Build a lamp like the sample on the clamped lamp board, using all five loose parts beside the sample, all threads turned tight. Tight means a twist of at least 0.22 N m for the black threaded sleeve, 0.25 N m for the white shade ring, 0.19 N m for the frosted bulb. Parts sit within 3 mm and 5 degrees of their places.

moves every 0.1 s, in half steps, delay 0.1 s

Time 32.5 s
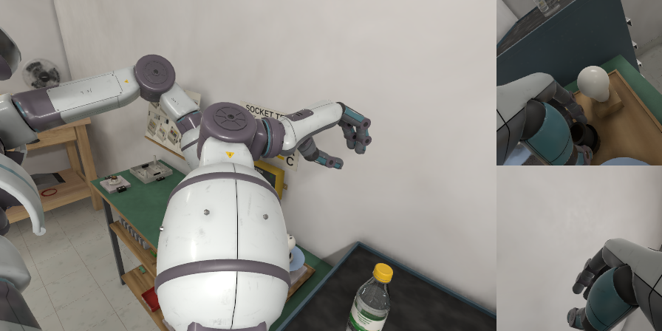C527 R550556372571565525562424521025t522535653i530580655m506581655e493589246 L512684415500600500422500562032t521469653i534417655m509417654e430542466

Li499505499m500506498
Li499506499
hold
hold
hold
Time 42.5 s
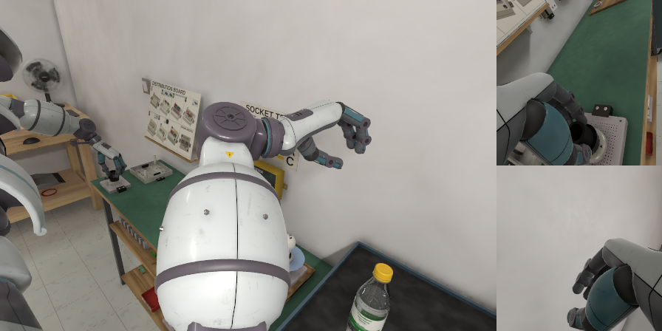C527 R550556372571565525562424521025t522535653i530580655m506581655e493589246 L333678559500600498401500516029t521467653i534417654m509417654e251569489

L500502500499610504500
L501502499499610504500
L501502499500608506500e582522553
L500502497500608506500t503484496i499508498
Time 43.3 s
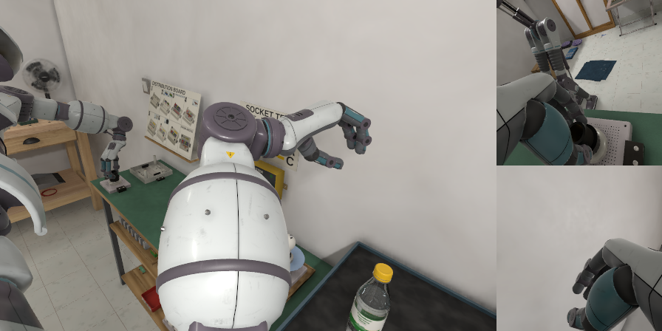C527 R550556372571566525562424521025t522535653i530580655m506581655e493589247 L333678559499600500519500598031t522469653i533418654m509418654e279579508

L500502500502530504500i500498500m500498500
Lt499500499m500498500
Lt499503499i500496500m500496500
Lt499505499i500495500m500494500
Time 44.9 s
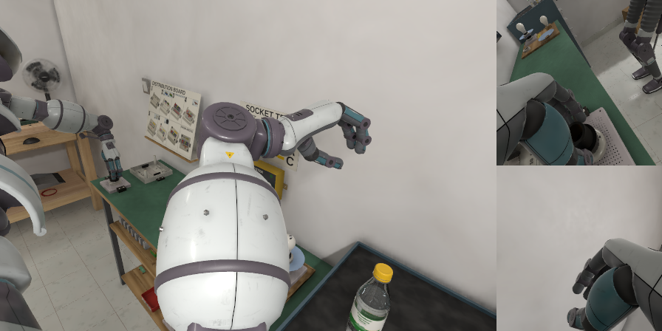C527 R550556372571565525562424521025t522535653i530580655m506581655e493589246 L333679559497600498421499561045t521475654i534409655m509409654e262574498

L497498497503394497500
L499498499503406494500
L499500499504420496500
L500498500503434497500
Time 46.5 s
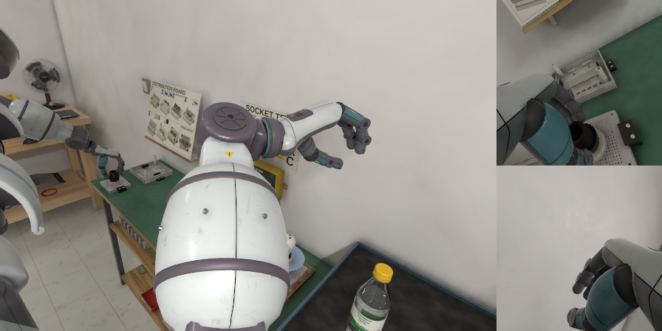C527 R550556372571565525562424521025t522535653i530580655m506581655e493588246 L333678559501600499449500414045t521475654i534409655m509410654e243558481

L500500500501422501500
L501500501501408501500
L501502501499396501500
L503502500500390503500
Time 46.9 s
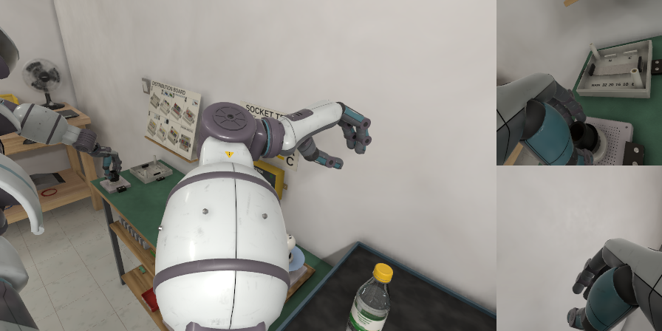C527 R550556371571565525562424521025t522535653i530580655m506581655e493588246 L333678559502600500504500400045t521475654i534409655m509410654e246564484

L501502499499390504500
L501502499497390503500
L501502499496390504500t500497500i500503500m500501501
L501502499496390504500t500494500i500506500m500504501
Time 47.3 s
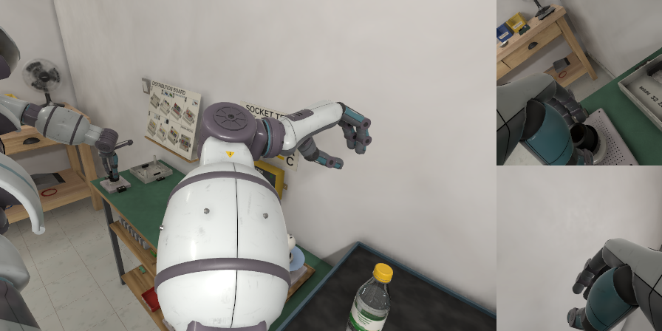C527 R550556372571565525562424521025t522535653i530580655m506581655e493588246 L333678560502600502576499435045t521475654i534409655m509410654e259572496

L501502499494398503500i500506500m500505500
L503502497494430503500t500494500i500506500m500506500
L501500499497466503500t501500500i500507500m500506500
L500500497497488503500i500507500m500505500
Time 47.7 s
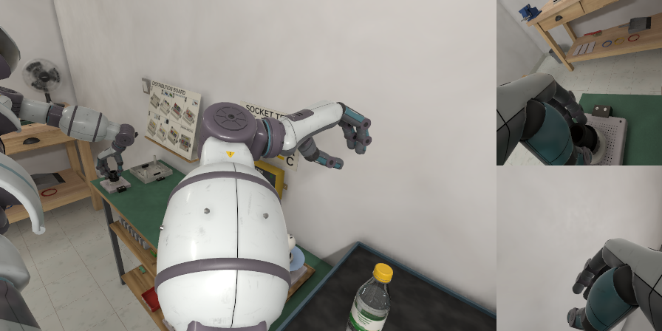C527 R550556372571566525562424521025t522535653i530580655m506581655e493588246 L333678560501600501600499498035t520471654i534416655m509414655e272578504

Lt501497499i500502499m500501499
Lt501488498i499503499m500502499
Lt502481496i499506498m500505498
L500500500500510500500t502479495i498509497m500507497
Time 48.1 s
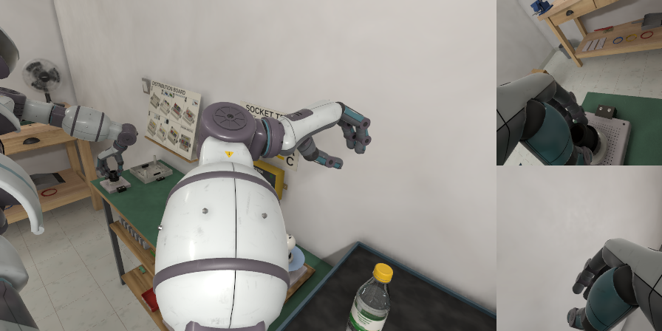C527 R550556372571565525562424521025t522535653i530580655m506581655e493588246 L333678559499600501600501503032t521470653i534418655m509417654e273579505

L499500499500550500500
L497500500500588500500i498511497m500508497
L499500499500606500500
L499500499500610500500e425464448
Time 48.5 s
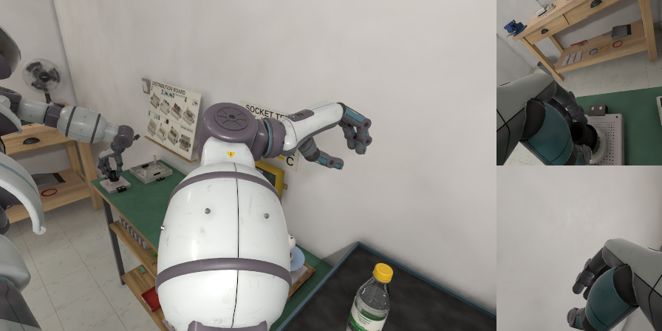C527 R550556372571566525562424521025t522535653i530580655m506581655e493588246 L333678560499600500595501470030t521468653i534418655m509418654e268576502

L499500499501612499500
L499500499500612497500e419462434
L499500499500610497500
L499500499500608497500
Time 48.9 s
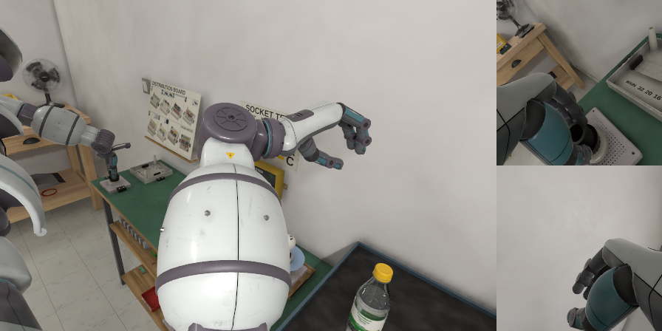C527 R550556372571565525562424521025t522535653i530580655m506581655e493589246 L333678560498600500543500410030t521468653i534418655m509418654e253569491

L499498499500598497500
L499500499500588497500
L499500499500576497500e481474477
L499498499500564497500
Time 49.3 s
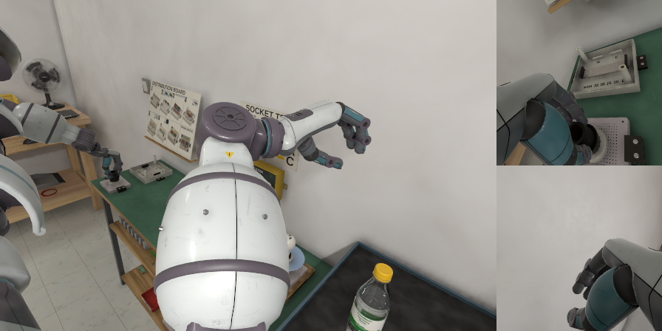C527 R550556372571565525562424521025t522535653i530580655m506581655e493589246 L333679560498600500472499404030t521468653i534418655m509418654e244561482

L499500499500554497500
L499500499500544497500
L499498499499536499500
L500498500499530499500
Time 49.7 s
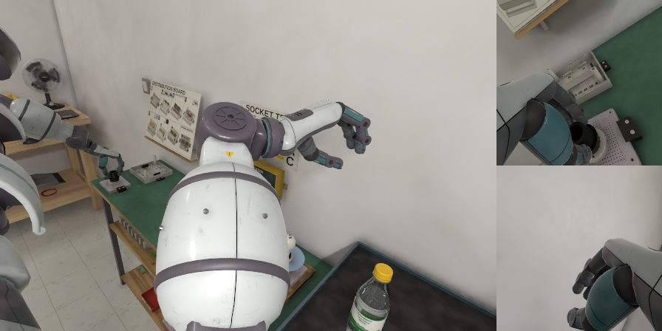C527 R550556372571565525562424521025t522535653i530580655m506581655e493588246 L333679559499600501438500421030t521468653i534418655m509417654e245556482

L500500500499526499500e507494507
L500498500500526500500
L497498500500526500500
L499500501500530500500
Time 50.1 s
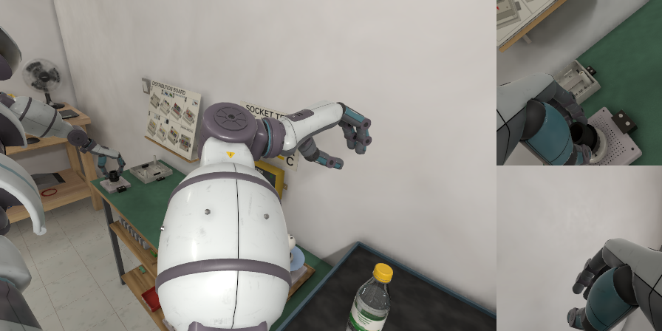C527 R550556372571565525562424521025t522535653i530580655m506581655e493588246 L333679559499600500421500439030t521468653i534418655m509417654e247554483

L500500500500536500500
L500500500499542501500
L499500499499552501500
L499500499500564500500
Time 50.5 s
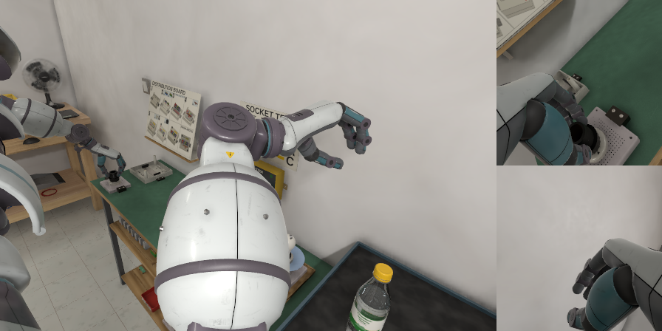C527 R550556372571565525562424521025t522535653i530580655m506581655e493588246 L333679559499600501408500461030t521468653i534418655m509417654e245561483

L500500500500578500500
L500500500499594501500
L500502500497606503500
L500502500499610504500
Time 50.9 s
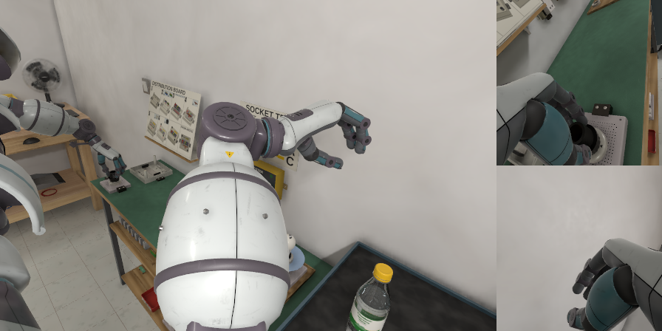C527 R550556372571565525562424521025t522535653i530580655m506581655e493588246 L333679559500600501400500507030t520468653i534418655m509417654e251568489

L500502500500610503500
L500502500499610504500
L499502499500610506500
L500502497500610506500
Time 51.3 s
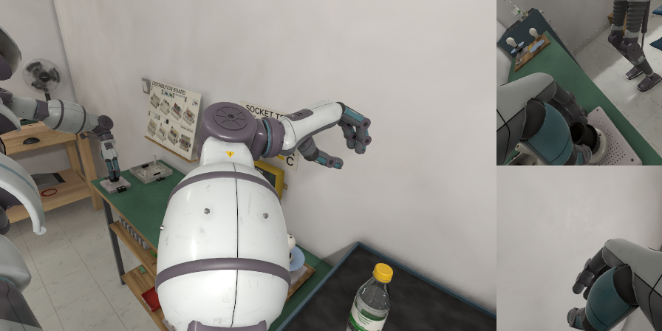C527 R550556372571565525562424521025t522535653i530580655m506581655e493588246 L333679559502600501445501583030t520468653i534419655m509418654e267576501

L501502499500610506500t501490498i499505499m500504499e562512533
L500502500502610507500t500499500i500499500m500499500
L500500500503590506500t500499500
L499502499502554504500t499500500i500499500m500499500
